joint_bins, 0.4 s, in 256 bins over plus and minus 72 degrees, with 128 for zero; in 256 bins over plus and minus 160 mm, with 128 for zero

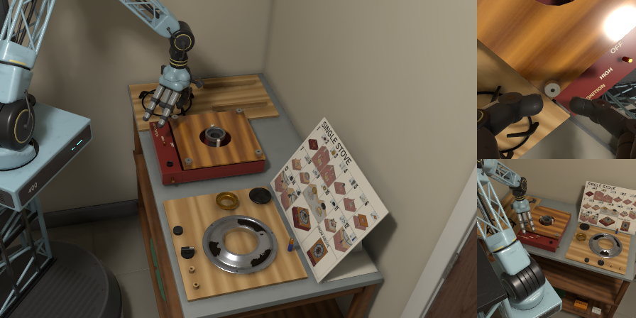R joints -100 41 -45 111 35 50 135, 306 533 121, -2 -10 -99, -16 -98 11, 31, tips 0 -28 158, 30 123 159, 0 26 160, -30 124 158. Torso joints 482. Base. Camera 999 -851 1247, -23 72 -65, 93 37 8

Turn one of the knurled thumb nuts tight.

128 128 128 128 128 128 128 255 128 82 140 128 128 128 128 176 140 128 128 128 128 128 128 128
